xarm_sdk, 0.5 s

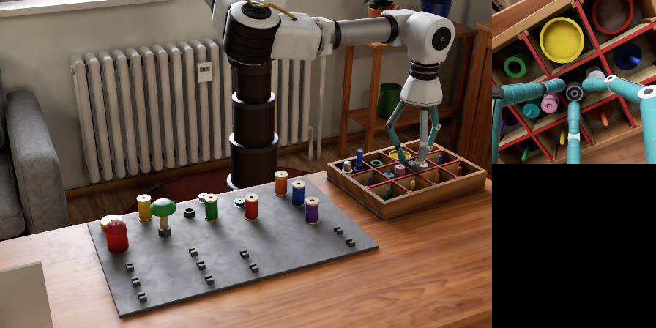R 520 104 892, 0 0 -100, 86 51 0, 25, tips 0 -19 199, 16 9 200, -16 9 199. Base. Camera 1405 -830 1534, -77 44 -46, 50 87 -1
arm.set_servo_cartesian([520.2, 103.8, 892.3, 180.0, 0.0, 120.4])
arm.set_gripper_position(119)
arm.move_thumb(0.0, -18.9, 199.2)
arm.move_index(16.3, 9.0, 199.7)
arm.move_middle(-16.0, 9.3, 199.3)
base.move(0.0, 0.0, 0.0)

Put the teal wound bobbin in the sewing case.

arm.set_servo_cartesian([514.1, 76.1, 935.0, 179.9, 0.0, 119.3])
arm.set_gripper_position(147)
arm.move_thumb(0.0, -21.9, 199.2)
arm.move_index(18.3, 11.0, 199.7)
arm.move_middle(-19.0, 10.3, 199.3)
base.move(0.0, -0.1, 0.0)
